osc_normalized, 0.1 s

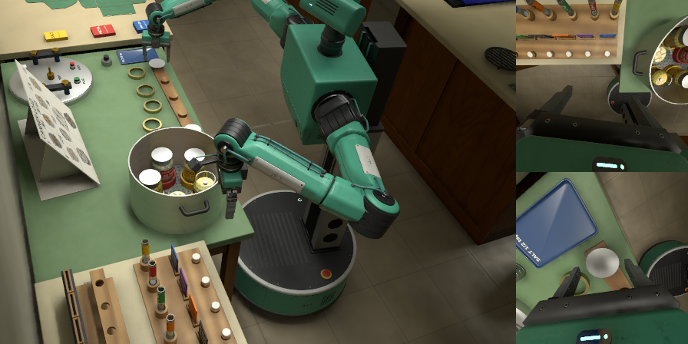R 541 -612 52, 0 0 -100, -99 17 0, 84. L 455 443 345, 0 0 -100, -1 -100 0, 110. Base. Camera 698 1337 1392, -24 -66 -71, -97 22 12

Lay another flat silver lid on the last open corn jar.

[-0.001, 0.002, -0.040, 0.000, 0.000, 0.000, -0.53, 0.000, 0.000, 0.000, 0.000, 0.000, 0.000, -1.00, 0.000, 0.000, 0.000]
